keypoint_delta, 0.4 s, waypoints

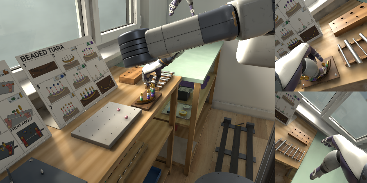R 226 119 1152, 0 100 0, -89 0 45, 96, tips 15 -12 123, 21 106 124, 4 106 125, -13 107 122, -28 104 102. L 63 407 919, 4 99 10, 95 0 -32, 9, tips 15 -30 125, 15 -65 126, 7 -43 74, -10 -40 66, -22 -39 59. Base. Camera 475, 0 44 90, 100 1 0

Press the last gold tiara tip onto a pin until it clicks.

L500463499505501499496501502t500502500i500498500m500500500r500500500l500500500
